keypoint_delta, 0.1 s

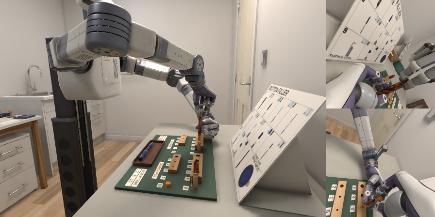R 151 169 765, -4 100 3, 68 1 73, 4, tips 15 36 124, 24 54 125, 7 56 125, -10 42 57, -22 42 51. L 156 236 769, -72 -5 -69, -67 -18 72, 9, tips 15 -33 125, 26 -55 125, 6 -58 126, -10 -43 56, -22 -42 51. Base. Camera 1121, -1 18 98, 100 3 0

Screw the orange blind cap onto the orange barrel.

R499501501499500508500500492t501510497i499495498m499495498r499501499l500500500 L499501500506500494495497507t503477492i495514493m500508497r500500500l500500500 B500500500
